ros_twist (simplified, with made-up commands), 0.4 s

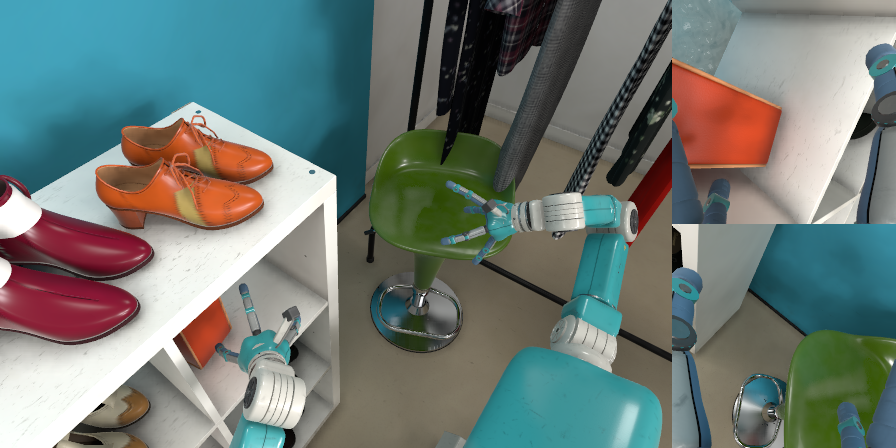R 428 -318 169, 81 19 -55, 9 -97 -22, 126, tips 0 -73 123, 96 0 108, 0 72 123, -96 0 108. L 591 139 167, 68 -43 -59, -51 -86 4, 126, tips 0 73 123, 96 0 108, 0 -73 123, -96 0 108. Camera 237 348 898, 42 -52 -75, -79 -62 -1

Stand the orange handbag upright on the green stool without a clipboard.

right_twist: {linear: {x: 0.042, y: 0.100, z: 0.016}, angular: {x: -0.20, y: -0.15, z: 0.31}}
right_gripper: {position: 0.126}
right_thumb: {thumb_x: 0.000, thumb_y: 0.000, thumb_z: 0.000}
right_index: {index_x: 0.000, index_y: 0.000, index_z: 0.000}
right_middle: {middle_x: 0.000, middle_y: 0.000, middle_z: 0.000}
right_ring: {ring_x: 0.000, ring_y: 0.000, ring_z: 0.000}
left_twist: {linear: {x: 0.112, y: 0.012, z: -0.017}, angular: {x: 0.00, y: -0.19, z: 0.65}}
left_gripper: {position: 0.126}
left_thumb: {thumb_x: 0.000, thumb_y: 0.000, thumb_z: 0.000}
left_index: {index_x: 0.000, index_y: 0.000, index_z: 0.000}
left_middle: {middle_x: 0.000, middle_y: 0.000, middle_z: 0.000}
left_ring: {ring_x: 0.000, ring_y: 0.000, ring_z: 0.000}
